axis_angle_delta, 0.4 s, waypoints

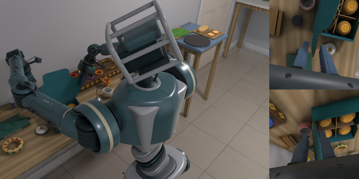R 580 -65 158, 9 46 -89, -98 19 0, 24. L 627 166 201, -6 -25 -97, -98 19 1, 24. Base. Camera -449 540 980, 57 -57 -59, -69 -72 4

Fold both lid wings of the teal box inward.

right position: 0.1 0.2 -0.1; rotation: 0.74 -0.63 -0.24 0.1
left position: -0.1 0.0 -0.1
base: 0.0 0.0 0.0
